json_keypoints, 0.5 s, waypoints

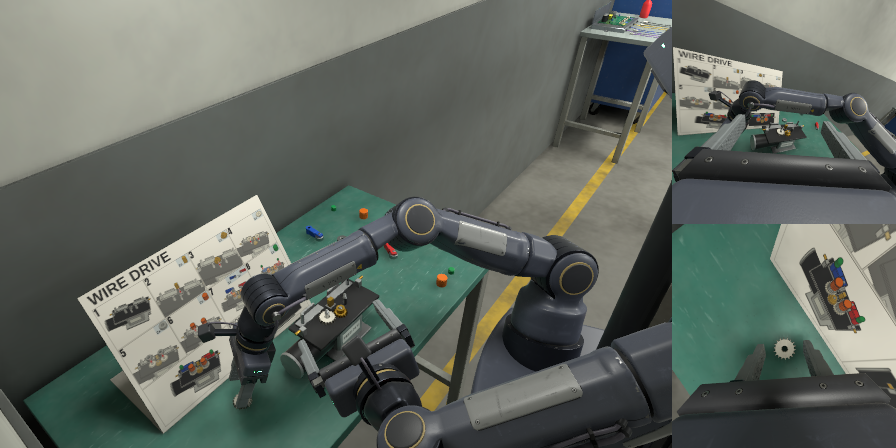R 600 217 867, 25 23 -94, 69 -73 0, 54. L 371 236 1144, 65 -73 -21, -68 -69 26, 110. Base. Camera 196 664 1664, 32 -75 -59, -93 -38 -2
{"right": {"points": [570.2, 189.1, 980.1, 574.5, 244.0, 867.3, 625.6, 190.2, 867.4]}, "left": {"points": [292.7, 323.4, 1169.7, 326.5, 191.5, 1160.8, 415.1, 280.5, 1127.3]}, "base": [0.0, 0.0, 0.000]}

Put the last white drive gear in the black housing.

{"right": {"points": [569.5, 189.5, 957.2, 573.8, 244.6, 844.5, 624.9, 190.8, 844.5]}, "left": {"points": [292.8, 323.2, 1169.7, 326.6, 191.3, 1160.7, 415.2, 280.4, 1127.4]}, "base": [0.1, -0.2, 0.000]}
